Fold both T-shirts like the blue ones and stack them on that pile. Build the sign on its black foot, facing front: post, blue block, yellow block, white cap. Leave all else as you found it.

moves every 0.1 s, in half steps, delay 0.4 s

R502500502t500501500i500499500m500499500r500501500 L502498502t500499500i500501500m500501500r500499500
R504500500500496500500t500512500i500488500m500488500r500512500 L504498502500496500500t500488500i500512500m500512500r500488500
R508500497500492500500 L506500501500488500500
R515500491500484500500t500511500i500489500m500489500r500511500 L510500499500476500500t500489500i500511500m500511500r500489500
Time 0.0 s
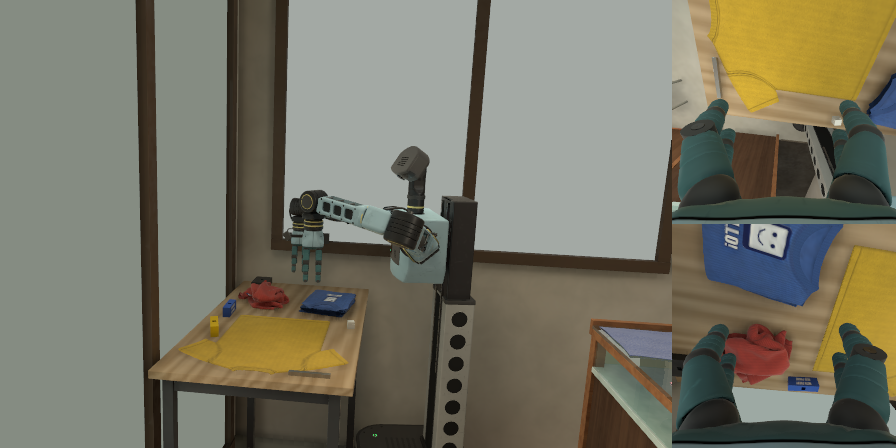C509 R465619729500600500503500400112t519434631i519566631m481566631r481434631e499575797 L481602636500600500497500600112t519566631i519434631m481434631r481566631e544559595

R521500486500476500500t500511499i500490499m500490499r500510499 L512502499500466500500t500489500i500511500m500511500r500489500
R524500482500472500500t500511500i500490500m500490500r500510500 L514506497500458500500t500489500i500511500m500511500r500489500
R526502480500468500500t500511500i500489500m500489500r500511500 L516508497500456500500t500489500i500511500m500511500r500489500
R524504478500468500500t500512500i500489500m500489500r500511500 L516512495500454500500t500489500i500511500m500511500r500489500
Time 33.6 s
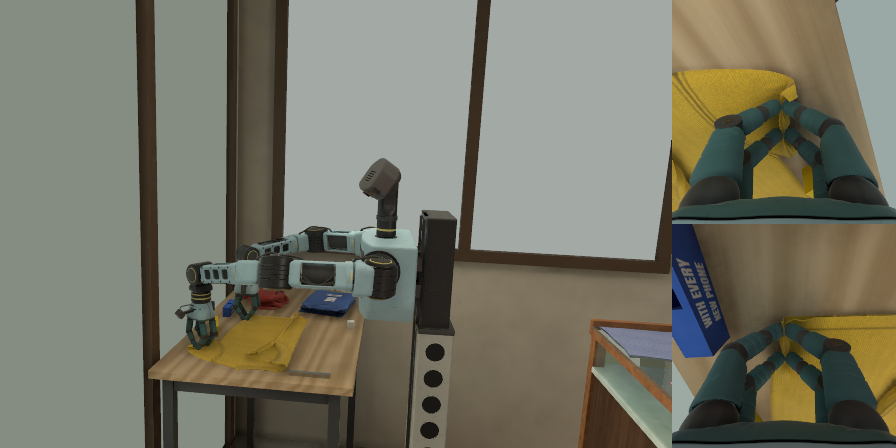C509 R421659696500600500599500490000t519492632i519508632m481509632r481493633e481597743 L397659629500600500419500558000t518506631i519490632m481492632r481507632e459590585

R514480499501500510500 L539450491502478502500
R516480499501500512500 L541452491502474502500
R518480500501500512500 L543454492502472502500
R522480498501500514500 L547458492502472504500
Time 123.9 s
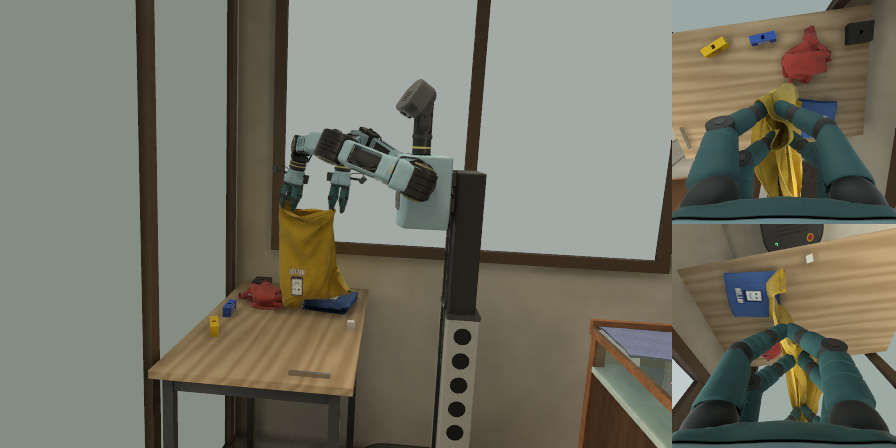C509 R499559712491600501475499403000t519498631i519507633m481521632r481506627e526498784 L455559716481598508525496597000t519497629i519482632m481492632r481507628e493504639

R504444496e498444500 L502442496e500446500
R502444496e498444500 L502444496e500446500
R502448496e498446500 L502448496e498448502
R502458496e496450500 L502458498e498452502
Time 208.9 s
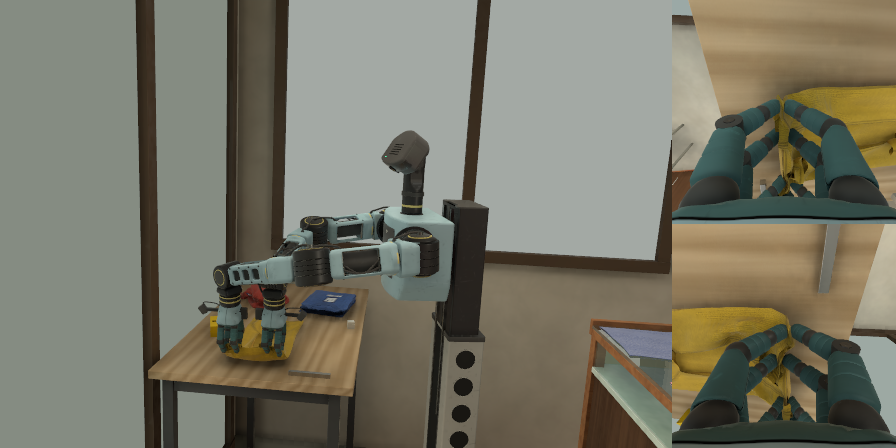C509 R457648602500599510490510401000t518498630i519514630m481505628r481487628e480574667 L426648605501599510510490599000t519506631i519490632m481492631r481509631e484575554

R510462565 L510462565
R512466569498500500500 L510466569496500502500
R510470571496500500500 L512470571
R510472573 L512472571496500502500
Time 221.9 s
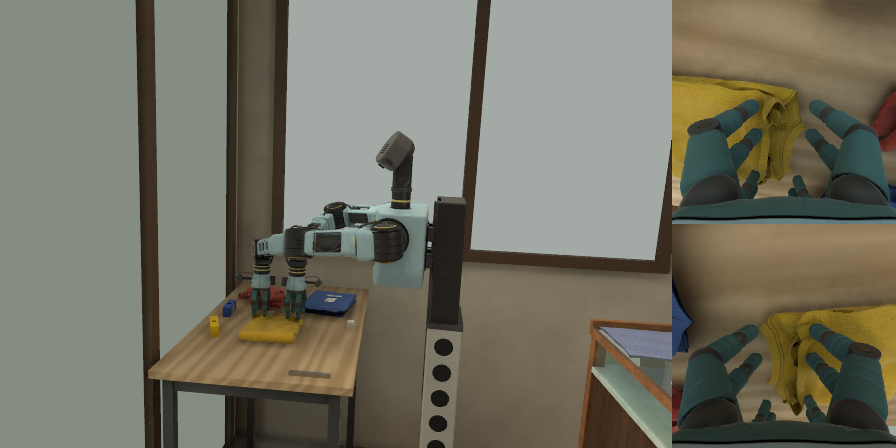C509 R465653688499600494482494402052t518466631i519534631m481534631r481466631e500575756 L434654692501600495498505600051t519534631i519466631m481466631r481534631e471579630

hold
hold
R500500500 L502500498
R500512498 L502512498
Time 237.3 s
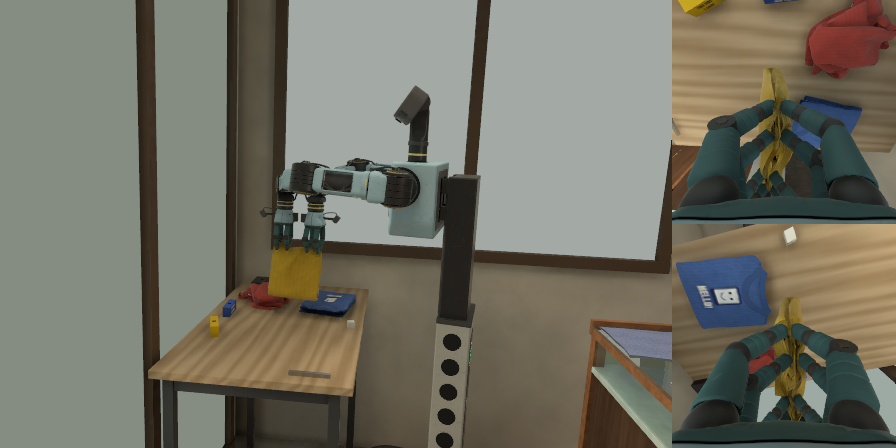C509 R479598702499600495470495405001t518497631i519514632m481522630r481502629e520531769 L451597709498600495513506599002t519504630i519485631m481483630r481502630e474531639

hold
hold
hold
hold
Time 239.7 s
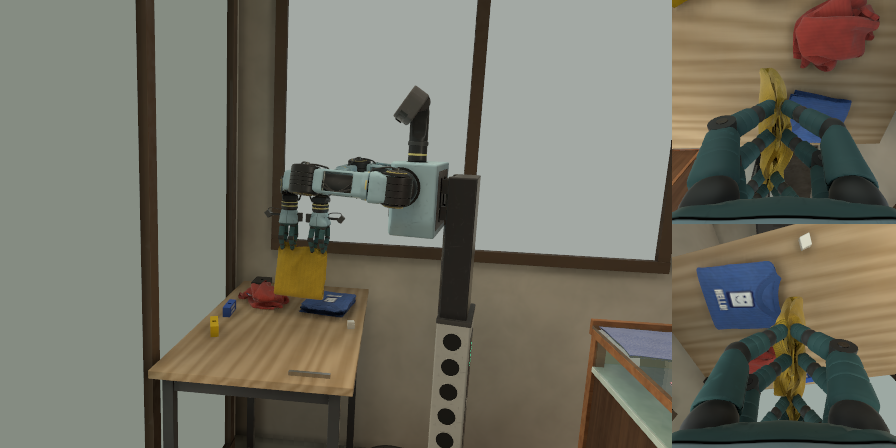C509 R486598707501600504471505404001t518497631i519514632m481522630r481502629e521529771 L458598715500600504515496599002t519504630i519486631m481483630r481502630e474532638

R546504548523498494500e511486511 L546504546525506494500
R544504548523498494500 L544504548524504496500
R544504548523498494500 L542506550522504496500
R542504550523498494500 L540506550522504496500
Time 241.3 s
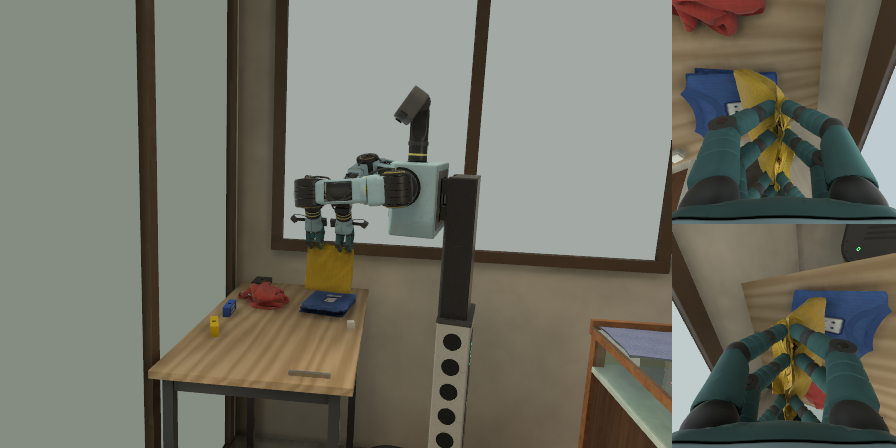C509 R510602740511589545478547414000t518497631i519513631m481521629r481501630e531526781 L482602748511589545519454587002t519504630i519486631m481484629r481503631e478543648

R519510540 L517510540514500497500
R514508529510500497500 L514508529
R509504517 L509504517
L505500506504500500500
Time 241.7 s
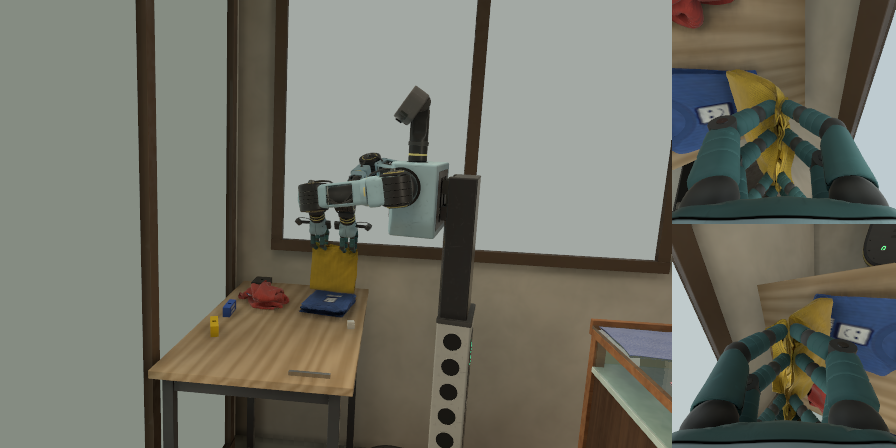C509 R514605749512584553480554418000t518496631i519513631m481520629r481501630e534526784 L486605757513584553519446582002t519504630i519486631m481484629r481503631e481547653

L504500500
hold
hold
hold
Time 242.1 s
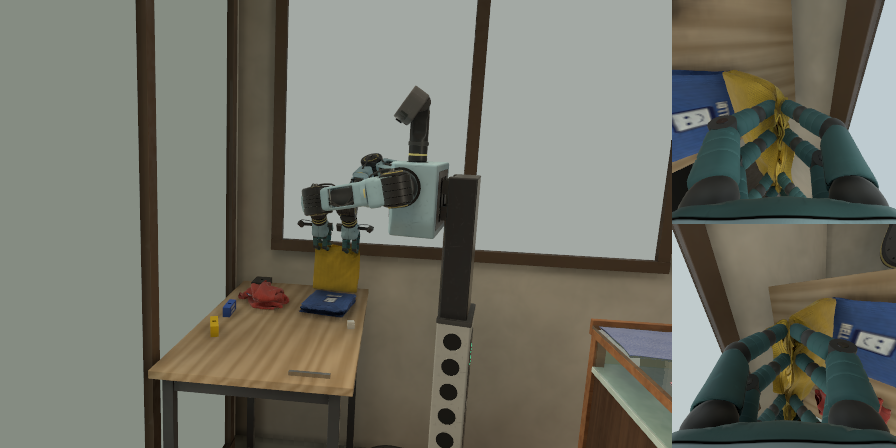C509 R516606755514581557481558421000t518496631i519513631m481520629r481501630e536527785 L488606762514582556519442579002t519504630i519486631m481485629r481503631e483549655

hold
hold
hold
hold
hold
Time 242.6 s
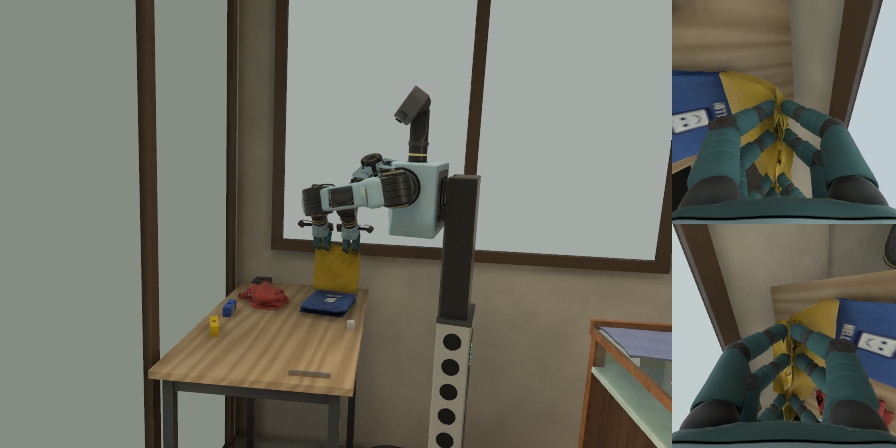C509 R516606755514581557481559421000t518496631i519513631m481520629r481501630e536527785 L488606762514581557519442579002t519504630i519486631m481485629r481503631e483549655

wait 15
R502506498 L500506496
R502516498 L500514496
R502528498 L500526496
R500538496 L500536496
R499542492 L501540494502500500500
R497544488 L499542488
R496540480 L498538478
R495536469 L495536469
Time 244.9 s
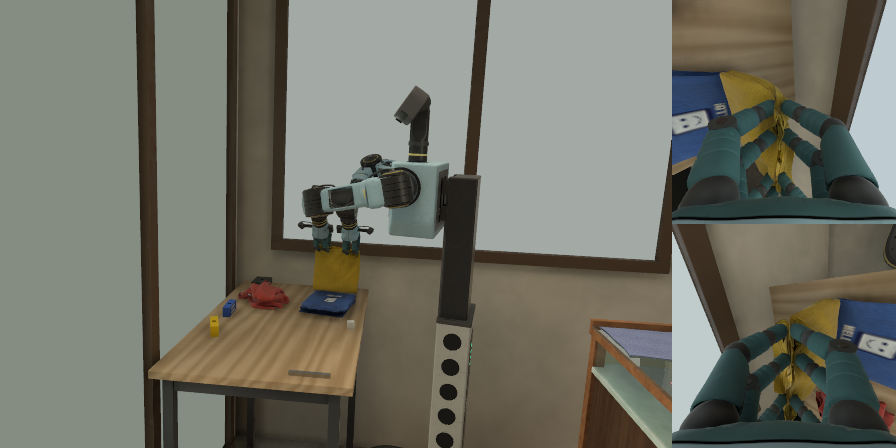C509 R516609755514581557481559421000t518496631i519513631m481520629r481501630e535529785 L488609762514581557519442579002t519504630i519486631m481485629r481503631e484551655

R493532463 L493534463
R493532461e467522469 L491532461
R493530461498498500500e470520471 L491530461498502502500
R493530463496498502500e474522472 L493530461
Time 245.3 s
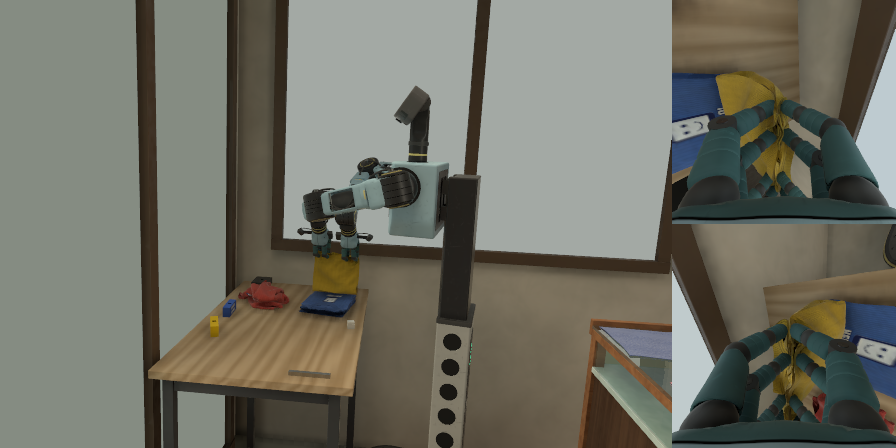C509 R515616753514581557481559422000t518496631i519513631m481520629r481501630e531533782 L487615761514581557519441579002t519504630i519486631m481485629r481503631e484554654

R493530463e478522476 L493530461496502502500
R493530461496500502500e476522472 L493530461
R493530461496500502500 L493530461496500502500
R493530459496500500500 L491528461496502502500
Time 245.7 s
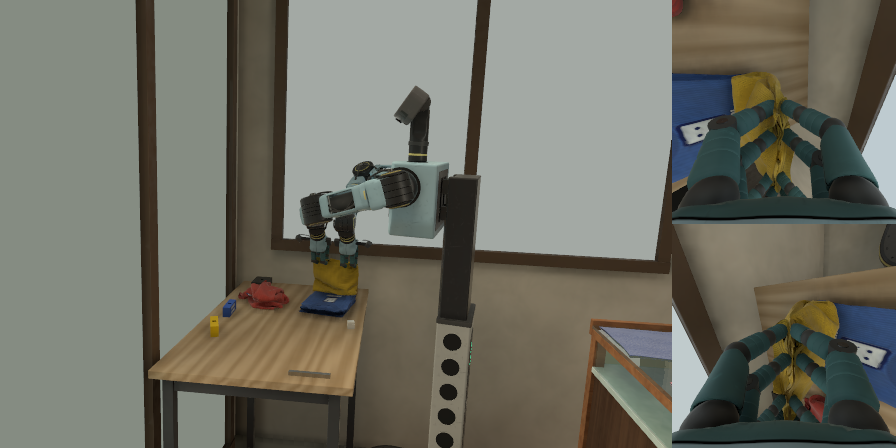C509 R514621748514581557481559421000t518496631i519513631m481520629r481501630e526536777 L486620755513581557519441579002t519504630i519486631m481485629r481503631e482556649

R491528459496498500500 L491528461
R491528459494498499500 L491528461496502502500
R491528459 L493528459496500502500
R493528461496498502500 L493528459496500502500
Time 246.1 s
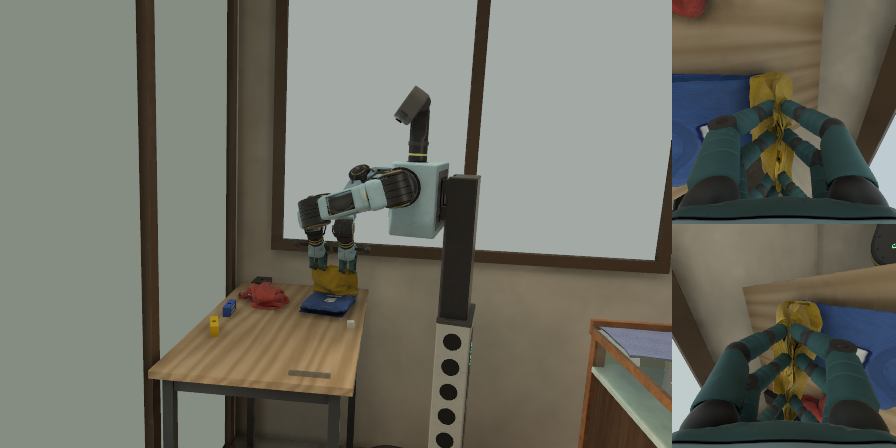C509 R513626742513582556481557420000t518496631i519513631m481520629r481501630e523540773 L485625750513582555520443580002t519504630i519486631m481485629r481503631e481557645

R493528461496498502500 L493528459496500502500
R493528461496498502500 L491528459496502502500
R493528461494498501500 L491528461494502501500
R493528461492498501500 L491528461494502503500
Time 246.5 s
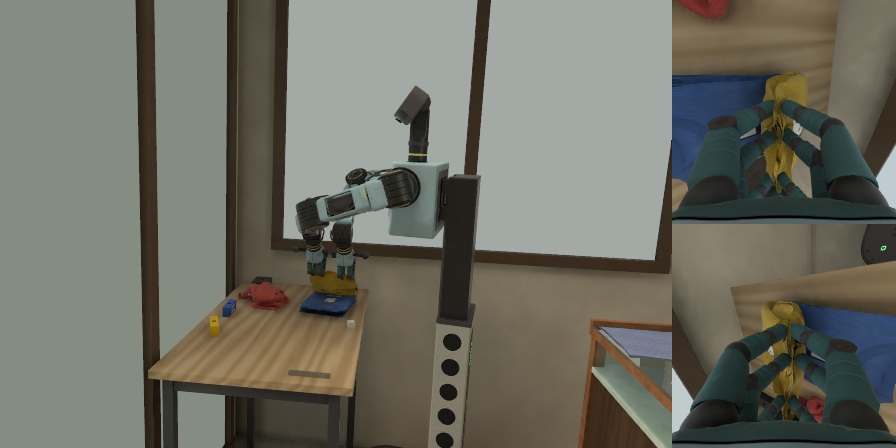C509 R511630736513583554482555419000t518496631i519513631m481520629r481501630e520544768 L483630744513584553521445581002t519504630i519486631m481484629r481503631e480559641

R491528461490498501500 L493528461492502503500
R491528461490498503500 L493528461492502503500
R491528461490498503500 L493528461490502503500
R493528461490498503500 L493528461490502503500
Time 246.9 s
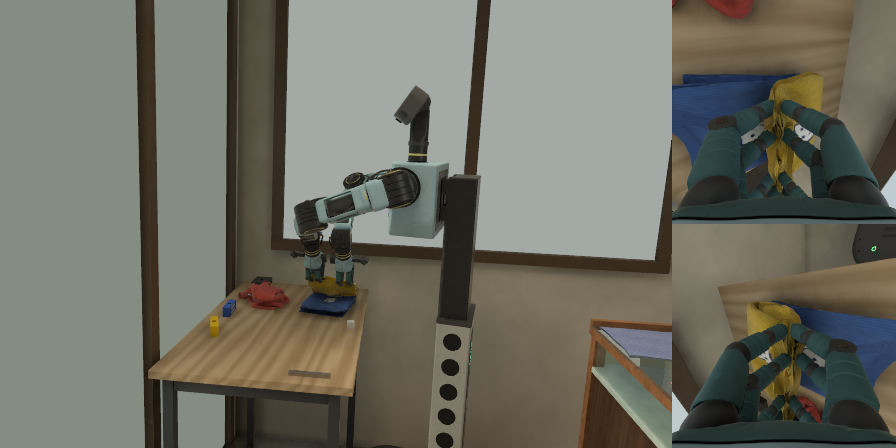C509 R510635730512585552482553417000t518496631i519513631m481520629r481501630e518548764 L482634738513585551522447582002t519504630i519486631m481484629r481503631e479560638

R493528461488498501500 L493528461490502505500
R493528463488498501500 L493528461490502505500
R493526463490498501500 L493526463492502503500
R495524467492498501500 L493524467492502503500
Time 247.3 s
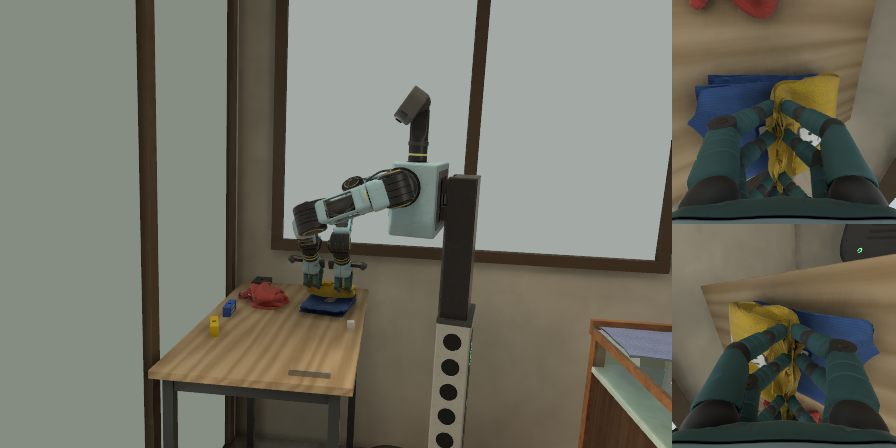C509 R508639725511587548483549414000t518496631i519513632m481520629r481501630e517551761 L480639732512587547523451584002t519504630i519486631m481484629r481503631e478560636

R494518471492498501500 L494520471494502503500
R496514478494498501500 L496514478494502503500
L499510486
R501504492 L501504492
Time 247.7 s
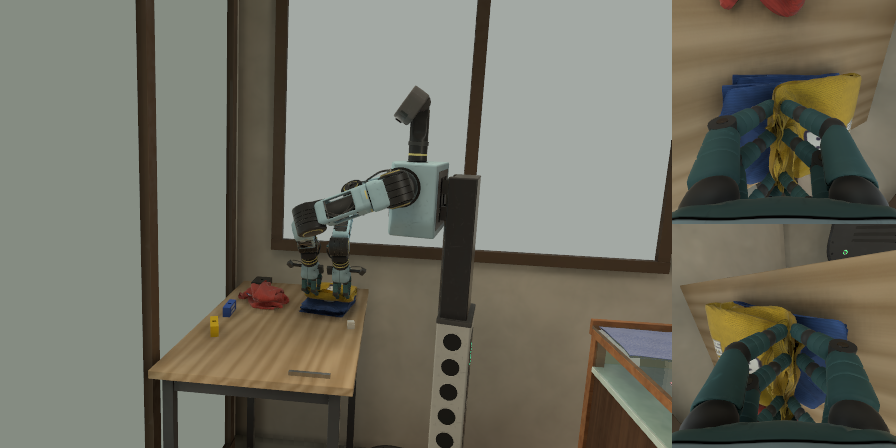C509 R507644719511590543483544412000t518497631i519513632m481521629r481501630e517554758 L479644726510590543525456586002t519504630i519486631m481484629r481503631e478561634

R500502496498500502500
hold
hold
hold
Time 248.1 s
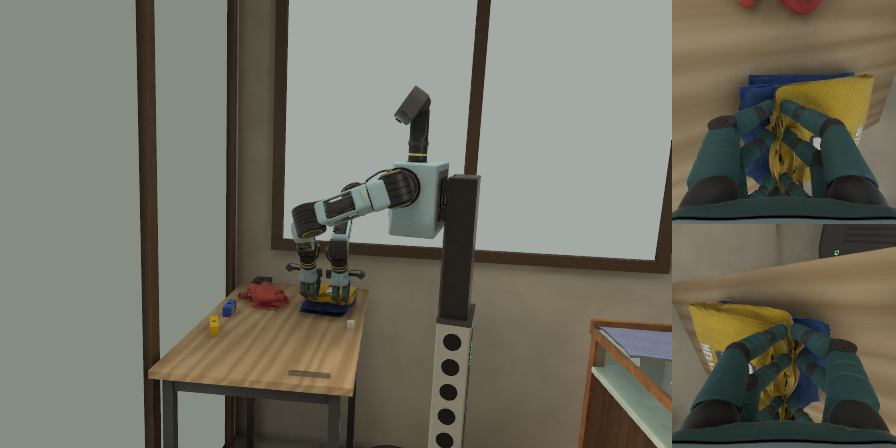C509 R507646716510591540484541410000t518497631i519513632m481521629r481501630e517556757 L478646723509591540527459587002t519504630i519486631m481484630r481503631e478561633

hold
hold
R502500498496500500500t500522485i500464476m500470485r500528477 L500500496496500500500t500480487i500534479m500531482r500469476
R501500494492500501500t500505495i500481490m500483494r500508492 L501500494494500501500t500496496i500518491m500516493r500488490
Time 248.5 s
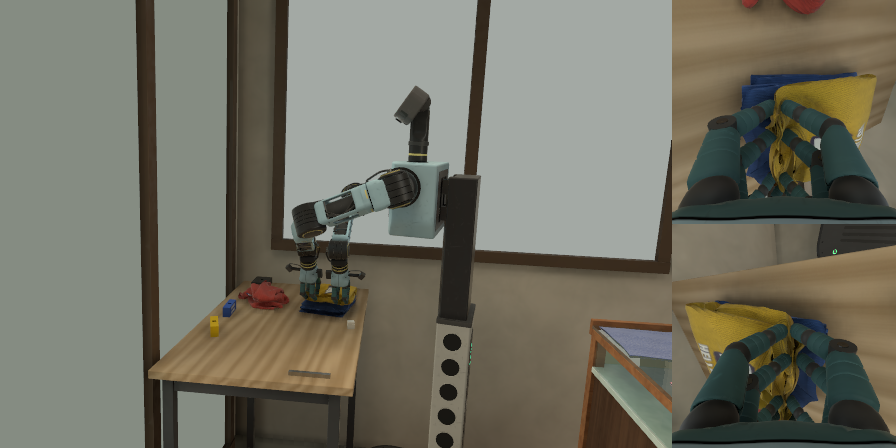C509 R506646715509591540484541410000t518497631i519513632m481521629r481501630e517556757 L478646723509591540527459587002t519504630i519486631m481484630r481503631e478561633

R501500494490500503500t500483500i500506499m500501501r500481501 L499502492490500503500t500517501i500494499m500495500r500515499
R501500492488500503500t500478501i500518500m500510502r500469502 L501502492488498503500t500524501i500484500m500485501r500527500
R501500492488500503500t500473501i500522501m500513502r500468501 L501500492488498503500t500526501i500480501m500482502r500529500
R501500492488500503500t500484500i500516500r500480500 L501498494488498503500t500516500i500485501m500487501r500522500
R501500494488500505500t500494499i500506500m500504500r500492499 L501498494488500503500t500505500i500494501m500495501r500508500
R501500492488500505500r500499500e505492514 L499500492488500503500r500500501
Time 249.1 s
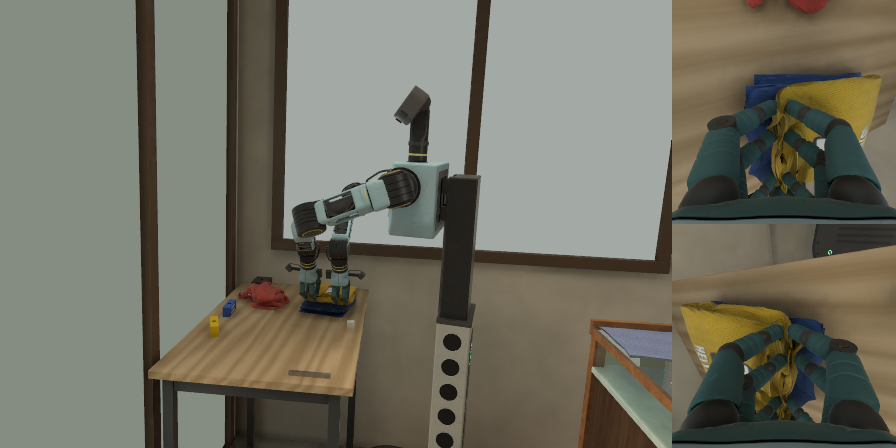C509 R506646714509593535483536408016t518484631i519516630m481521630r481487631e518556758 L478646722509593536527463589019t519517631i519482630m481481630r481514630e478560634

R501500494488502503500t500501500 L501500492488500503500t500497500i500505500m500504500r500495500
R499502492488502503500 L501500492486500503500t500494499i500510498m500510498r500490499
R499502492488502503500 L501500492486500505500t500492498i500514497m500514497r500486497
R501500492486500503500 L501500492486498505500t500494499i500509498m500509498r500491498
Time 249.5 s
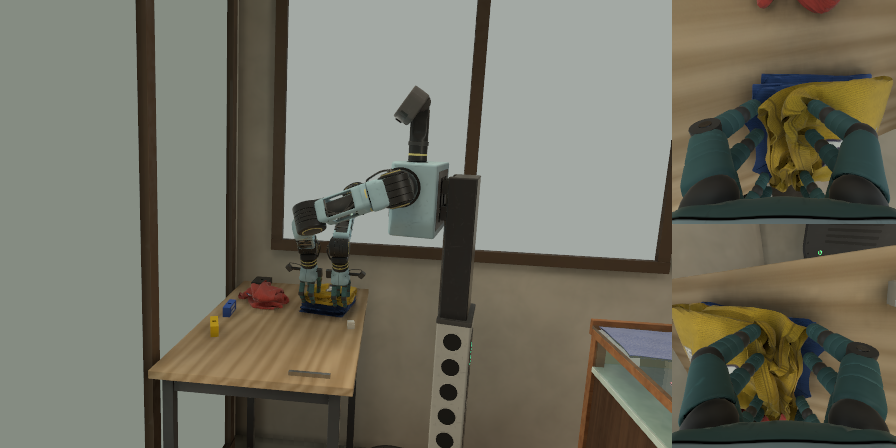C509 R506646713507595529482530406046t518469631i519531631m481531631r481469631e519555761 L478647721507595529527470592047t519531631i519469631m481469631r481532631e478559636

R501500494486500503500 L501502492488498505500i500504500m500504500r500496500
R501500492486500505500 L501500492488498503500t500499501
R501500492488502505500 L499500492488500503500i500499501m500499501r500501501
R501500490488502503500 L499500492488500503500r500501501
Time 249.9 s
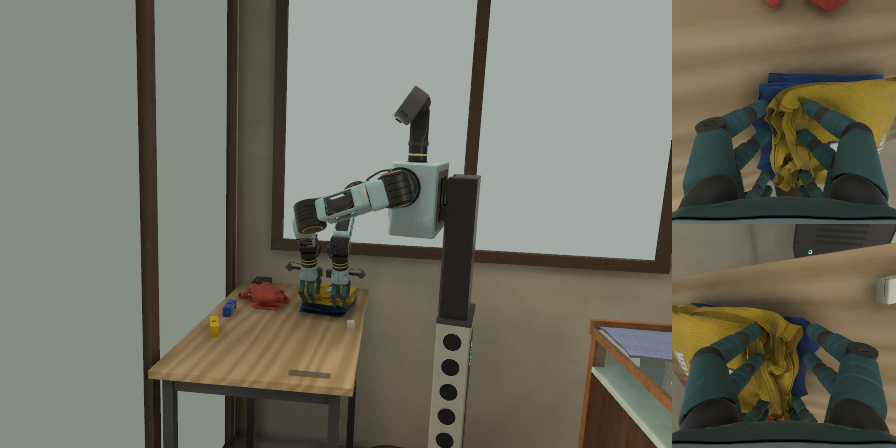C509 R506647712506597523481523405045t518469631i519531631m481530631r481469631e520555763 L477647720506597522527477594028t519524629i519480629m481480629r481521629e479558639

R499500490490500503500 L499500490i500499501m500499501
R497502488 L499500486494500501500r500501501
R497502484496500502500 L498500480494498501500i500499501m500499501
R496500478496502502500 L496500476
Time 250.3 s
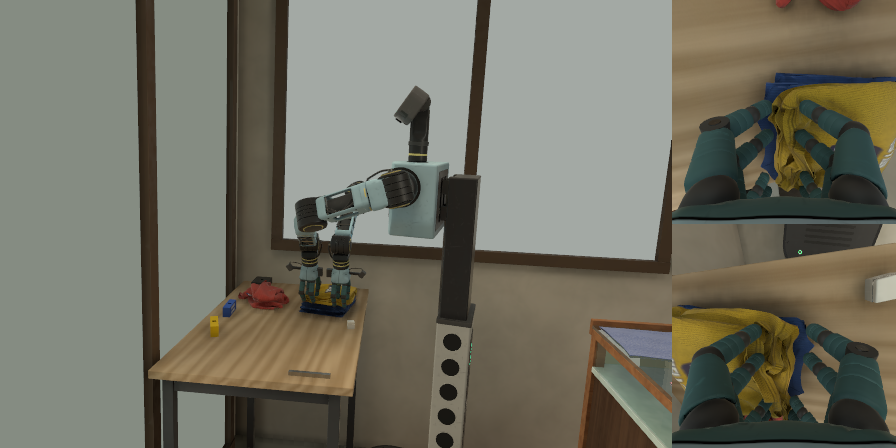C509 R506647711504599516481516403045t518469631i519531631m481530631r481469631e521555766 L477647718504599516527484595027t519523630i519480630m481480630r481521630e479558641

R496500474496502502500 L494500473494498501500
R496500472494502501500 L496500472e493492493
R496500472494500501500 L496500472494500501500
R496500472494500501500r500501500 L496500472494500501500
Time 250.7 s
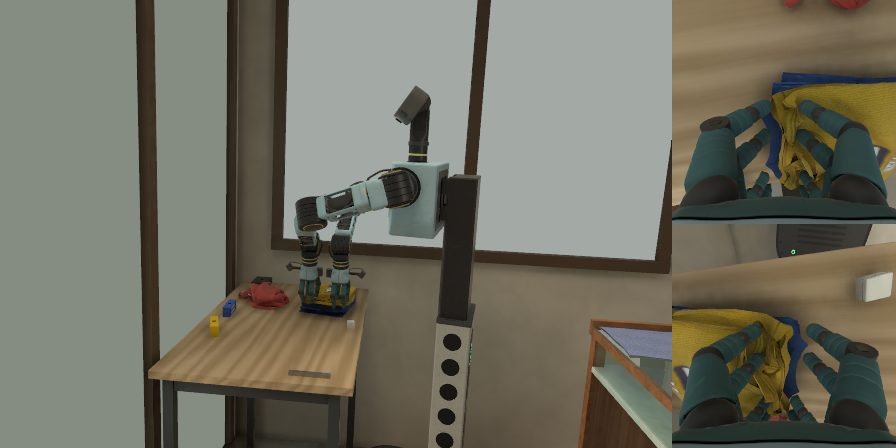C509 R505647709503599512480513403045t518469631i519531631m481530631r481469631e522555766 L477647716503599513526487596028t519523630i519479631m481479631r481523631e479557641

R494500471494500501500 L494500473492498501500
R494500473494502503500 L494500471492498501500
R494498473492502503500 L494498473492498501500
R494496473 L494498473494498501500
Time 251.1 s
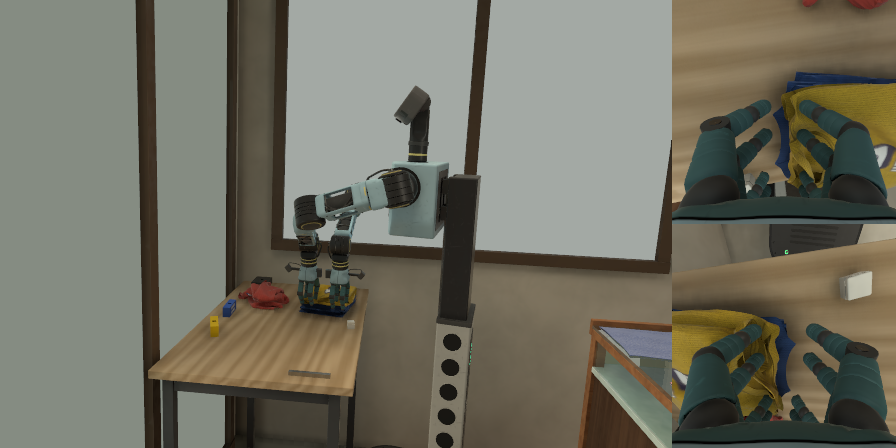C509 R504647705503600509480510403045t518469631i519531631m481530631r481469631e521556764 L476647712502599510526490596028t519523630i519479631m481479631r481523631e478556639

R494492475494502501500 L496492476494498501500
R496488476494502501500 L496488476
R496484480 L496482480496500502500
R498480482 L496480482496500502500t500507501i500490500m500491500r500508500
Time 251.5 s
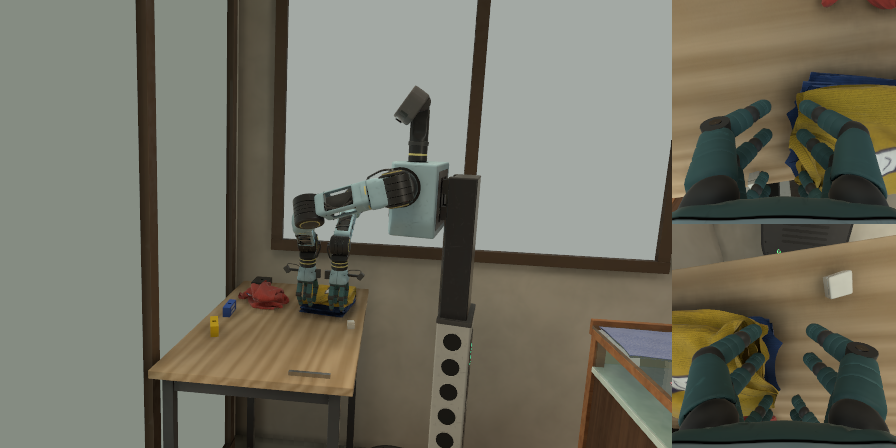C509 R503647700501600506479506402045t518469631i519531631m481530631r481469631e521557763 L475647708502600506525494597028t519523630i519479631m481479631r481523631e477555638

R497478486498500502500 L497476484
R497476488498500502500 L497476486i500492500
R497474490496502502500 L499474490498498500500
R499472490 L499474490496498500500
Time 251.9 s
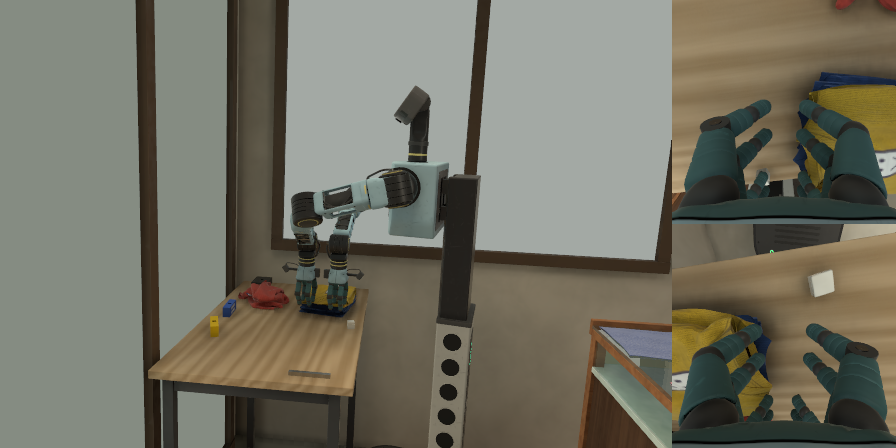C509 R502645697501600503478503403045t518469631i519531631m481530631r481469631e520557762 L474645705501600504525496597031t519524631i519477631m481477631r481524631e476553636

R499472492 L499472492
R501474492498500500500 L499472492
R499474494498500500500e496484502 L501474494498500502500
R499476494e496484502 L501476494
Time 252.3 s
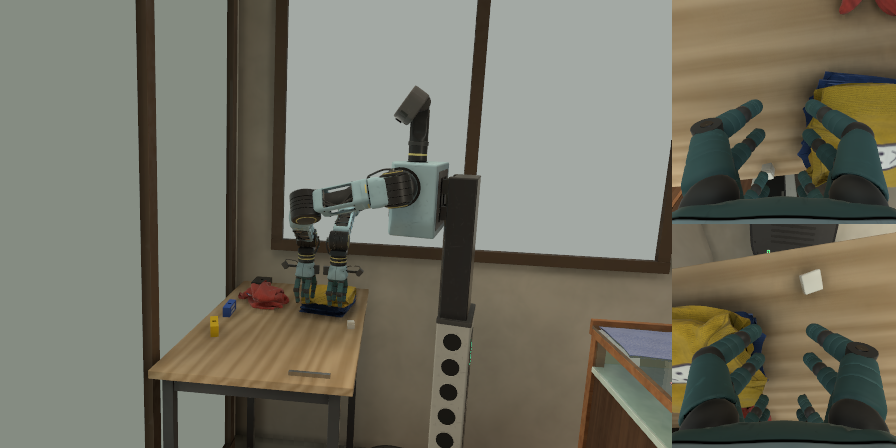C509 R501641695500600501477501403045t518469631i519531631m481530631r481469631e520556762 L473642703501600502524498597044t519530631i519470631m481470631r481530631e475551634

R500480496 L500480496
R502484496 L500484496
hold
hold
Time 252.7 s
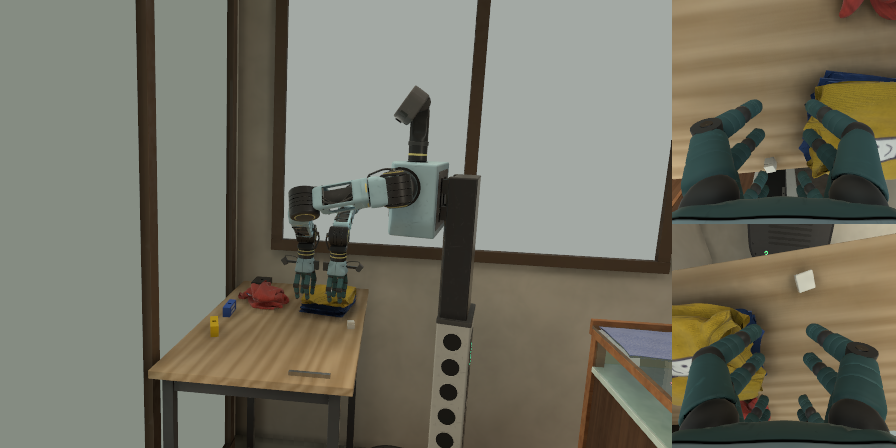C509 R501638694500600500477501403045t518469631i519531631m481530631r481469631e519554762 L473638702500600501524499597044t519530631i519470631m481470631r481530631e474548633

hold
hold
R501488512496500502500 L500488482498498500500t500499500i500501500m500501500r500499500
R502476528494500501500 L495478461498496500500t500495499i500507499m500506499r500493499
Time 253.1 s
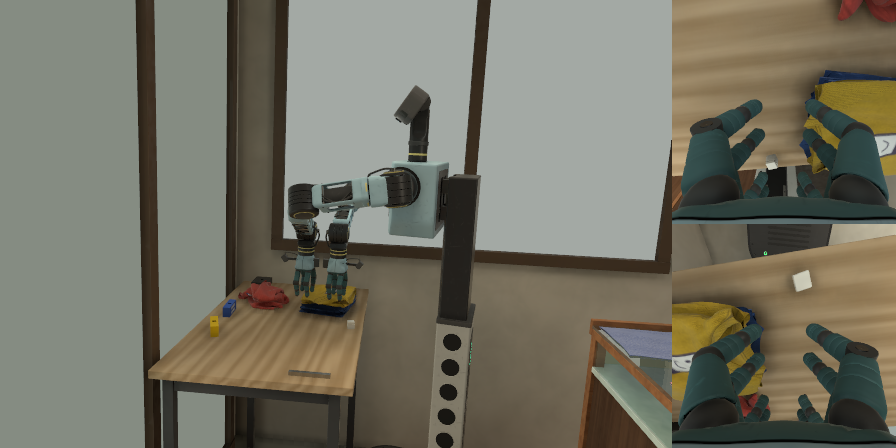C509 R501636694500600500477500403045t518469631i519531631m481530631r481469631e519553763 L473636701500600501524499597044t519530631i519470631m481470631r481530631e473547632

R500458552490498501500 L492464433498494500500t500499500i500501500m500501500r500499500
R500448570488498503500 L491454413500492500500t500495499i500507499m500507499r500493499
R501444582486496503500 L491448399500492500500t500501500i500499500m500499500r500501500
R500446590484496503500 L493448391498492500500
R500460596484496503500 L498448387498492500500
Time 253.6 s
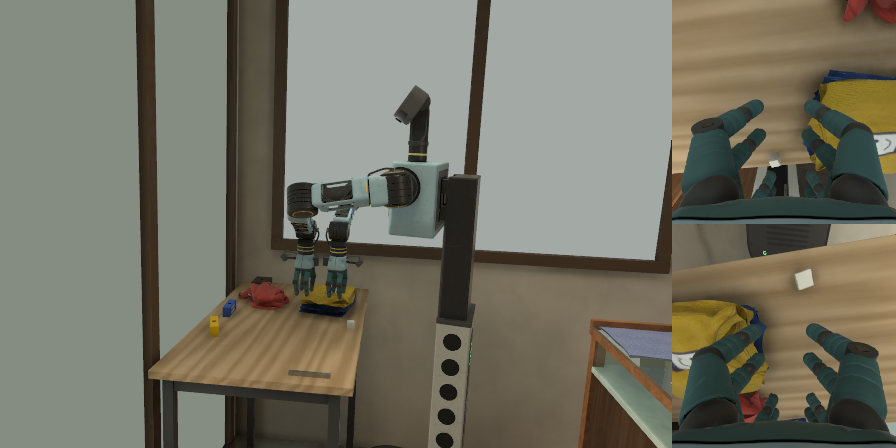C509 R501633697500600498477498403045t518469631i519531631m481530631r481469631e521551767 L472633697500600500522500598038t519527631i519473631m481473631r481527631e472545628

R497474604484496503500 L500450386498492498500
R491486610482496502500 L502452384e520462385
R482494613482496504500 L506454384498494498500
R472498614482496504500 L508458384
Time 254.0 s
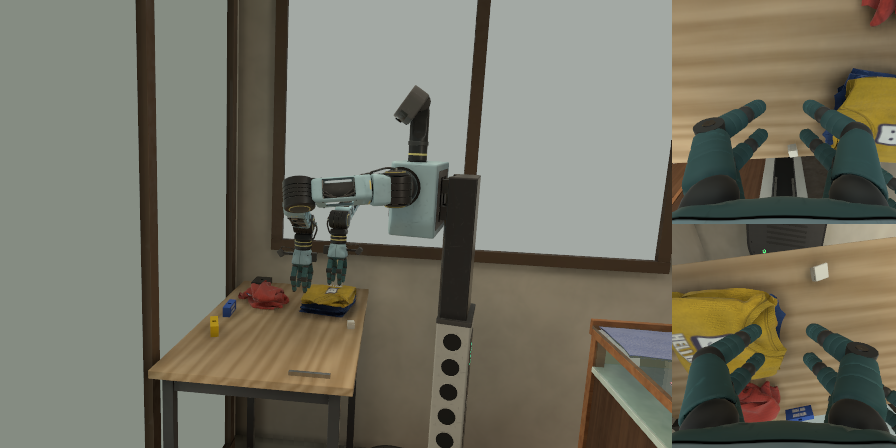C509 R500625711498599489479489403045t518469631i519531631m481530631r481469631e532545782 L470626681500600500518500598039t519528631i519473631m481472631r481527631e471539611

R464500615484494505500 L510460386498496500500
R456502615484494505500 L513462391
R448504612484494505500e531494513 L513464395498498500500
R442504609486496505500 L517468401498498500500
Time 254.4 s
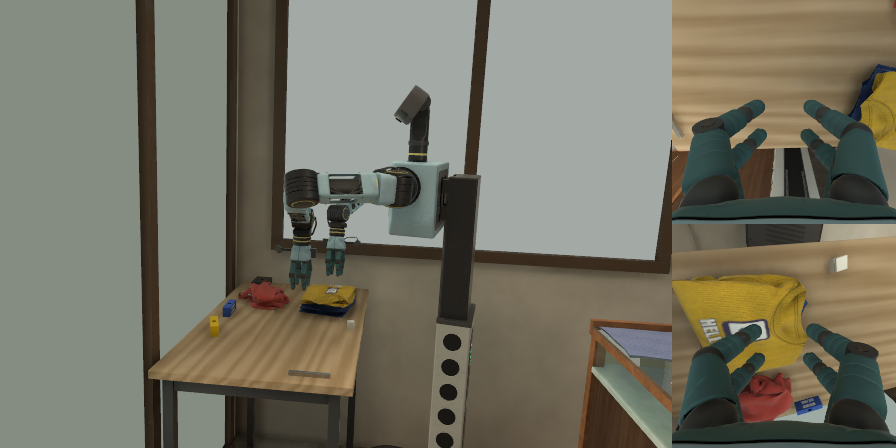C509 R498623727497598479482479404045t518469631i519531631m481530631r481469631e547542792 L471619664500600500515500599040t519528631i519472631m481472631r481528631e476533593

R437504607486496505500 L516472405498496498500
R435504605486496505500 L518474411
R433506601486496505500 L519476415
R436508595488496505500 L521480421498498500500
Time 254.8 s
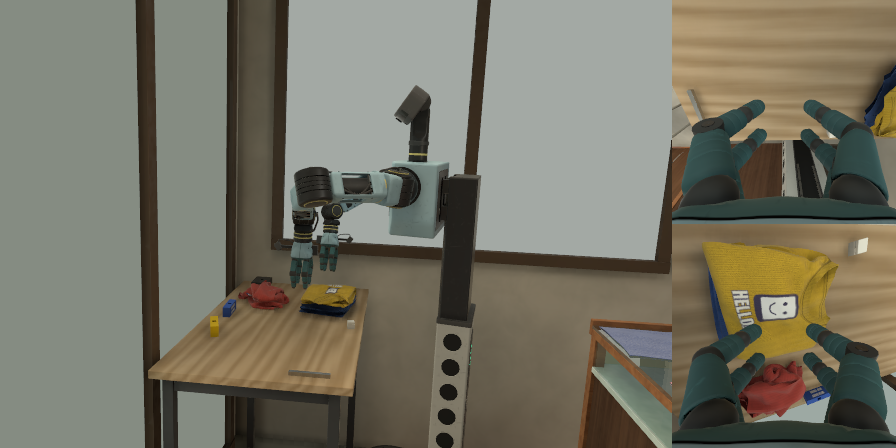C509 R490624744497595470485469406045t518469631i519531631m481530631r481469631e554542795 L473613647500600500513500599040t519528631i519472631m481472631r481528631e485531576

R441508585490496503500 L520484429498498500500
R450506570492496503500 L517488443
R461504553494498503500 L514492457
R475504532 L510494473
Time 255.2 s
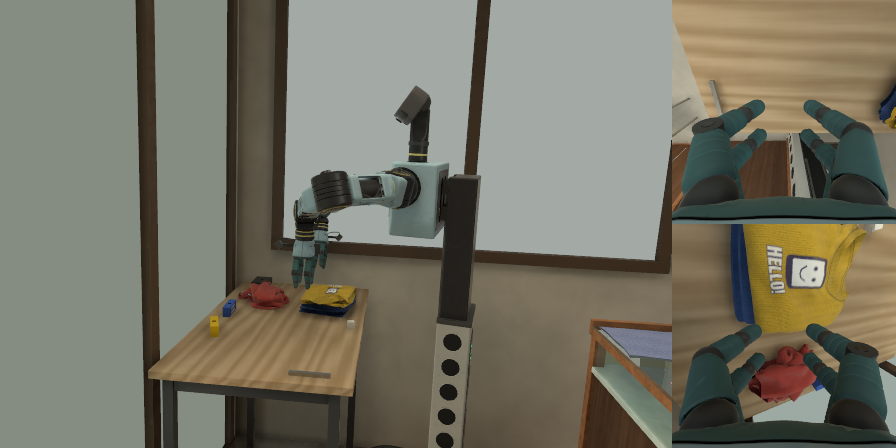C509 R479625760496592462488462409045t518469631i519531631m481530631r481469631e551544794 L475609634500600500512500599040t519528631i519472631m481472631r481528631e497533564

R489502517
L504498494
R502500502500500500500
hold
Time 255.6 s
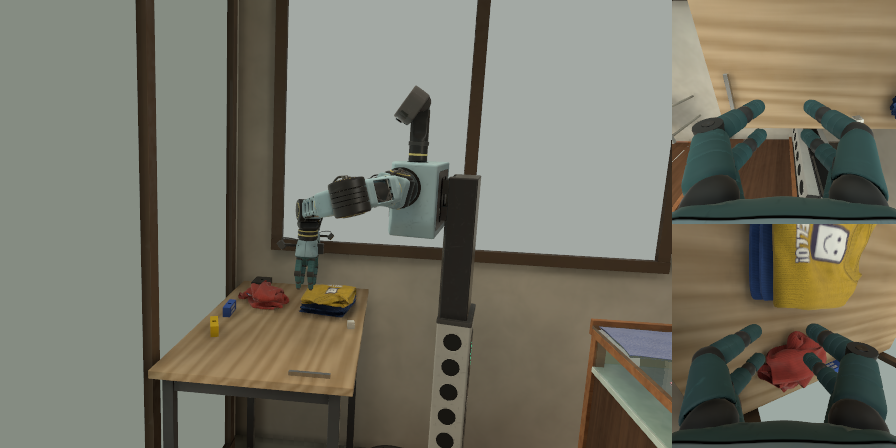C509 R472626769495590458489457410045t518469631i519531631m481530631r481469631e546547791 L477608627500600500511500599040t519528631i519472631m481472631r481528631e506535558

hold
hold
B501500500
B508503500
B520507500
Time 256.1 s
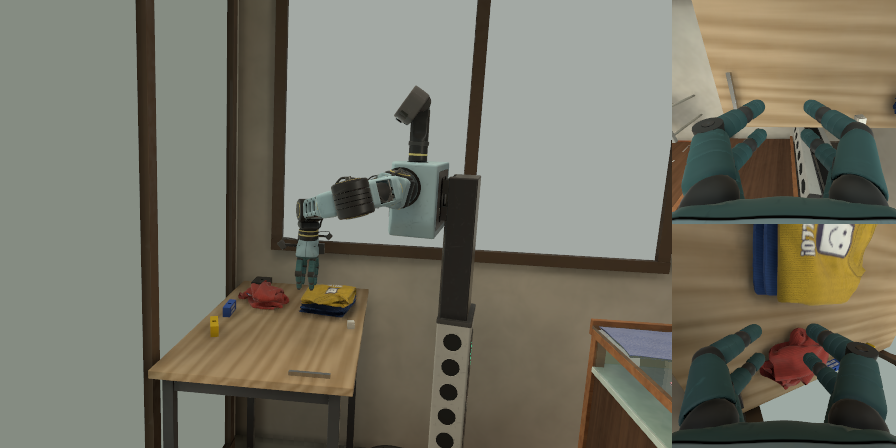C509 R471626770495590457490457410045t518469631i519531631m481530631r481469631e545548790 L478608626500600499511501599040t519528631i519472631m481472631r481528631e507535558

B533511500
B539513500
B538513500
B529510499
B514505499
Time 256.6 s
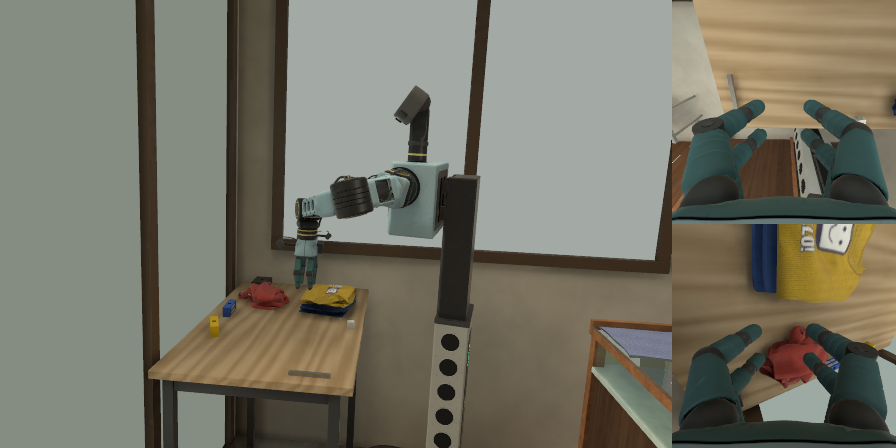C509 R467625770494590457490457410045t518469631i519531631m481530631r481469631e537548790 L474607626500600499511501599040t519528631i519472631m481472631r481528631e499535558

hold
hold
hold
hold
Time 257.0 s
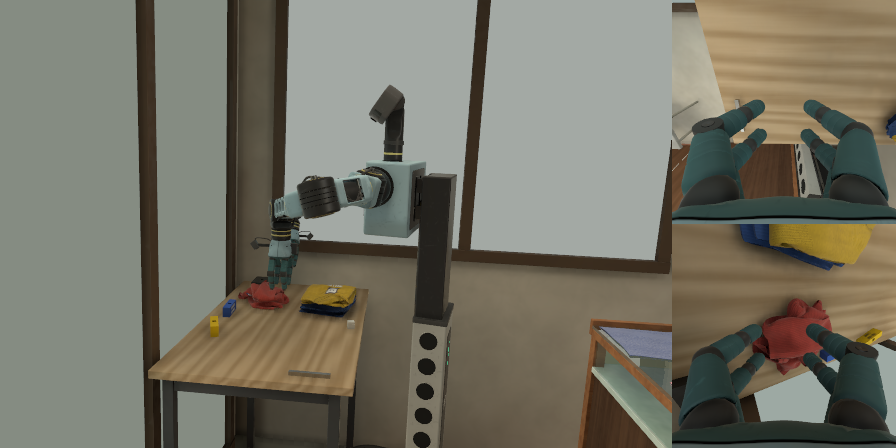C509 R449627770496590457489457410045t518469631i519531631m481530631r481469631e525547790 L455609626501600499511501599040t519528631i519472631m481472631r481528631e486535557

hold
hold
hold
R508494499
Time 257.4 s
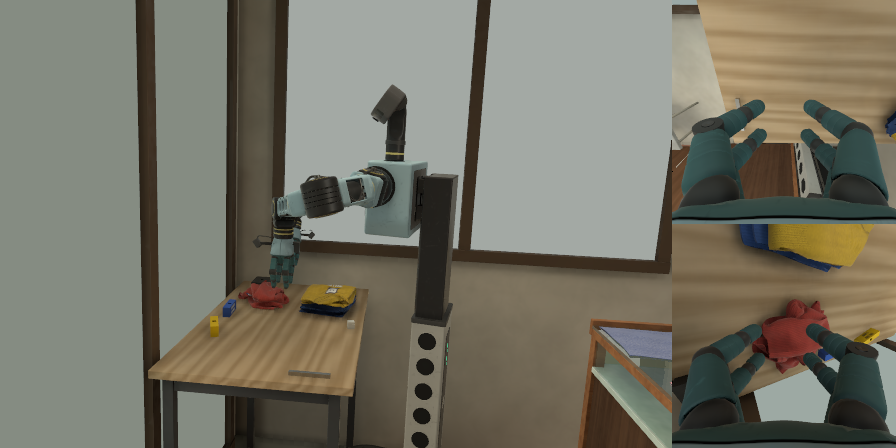C509 R453625770494590457490457410045t518469631i519531631m481530631r481469631e526548790 L459607626500600499511501599040t519528631i519472631m481472631r481528631e487535558

hold
hold
hold
hold
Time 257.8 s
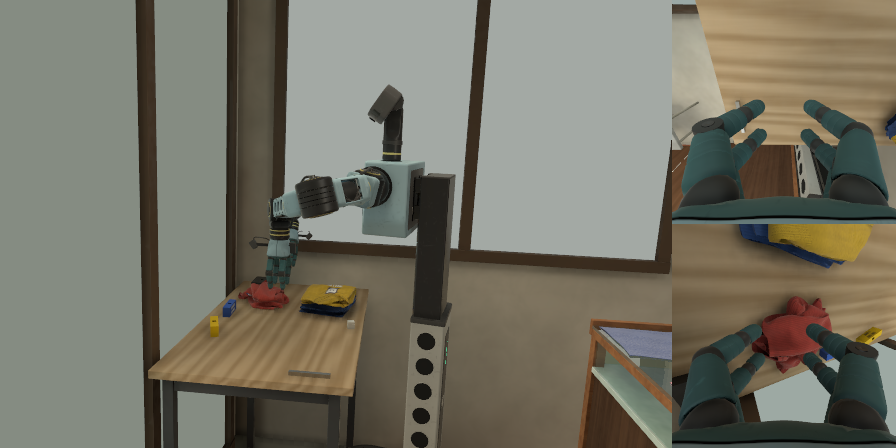C509 R451626770495590457489457410045t518469631i519531631m481530631r481469631e526548790 L457608626500600499511501599040t519528631i519472631m481472631r481528631e487535558

hold
R500512502
R496528504498500500500
R489550507496500502500
